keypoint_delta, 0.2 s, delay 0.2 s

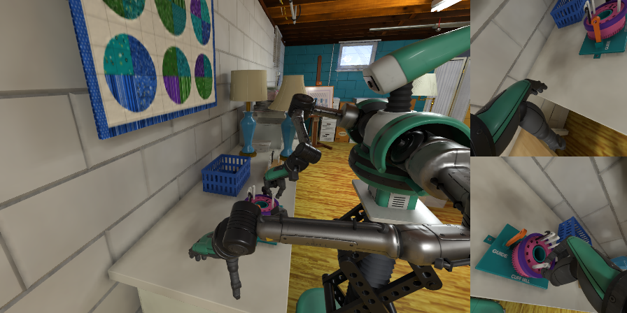R 143 409 711, 8 98 20, -89 -3 46, 3, tips 15 34 124, 16 58 126, 6 45 63, -10 43 56, -22 41 51. L -36 412 370, -1 100 -1, 56 -1 -83, 96, tips 15 17 120, 21 -111 122, 4 -112 123, -12 -112 118, -28 -109 99. Base. Camera 548, 0 34 94, 100 1 0

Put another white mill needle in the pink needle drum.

R502468512506500498496500503t501496500i500504500m500500500r500500500l501499501 L500500500t500500500m501500500r500500500l500500500 B500500500
